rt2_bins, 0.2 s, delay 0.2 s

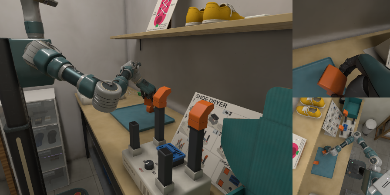R 583 -150 182, 19 38 -91, 71 -69 -14, 41, tips 15 18 124, 24 74 125, 6 74 125, -10 43 56, -22 42 51. Base. Camera 93 -1032 497, 45 84 -30, 88 -48 -1

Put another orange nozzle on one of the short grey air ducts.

0 113 109 135 126 128 157 187 128 128 128 128 128 128 128 128 128 128 128 128 128 128 128 128 128 128
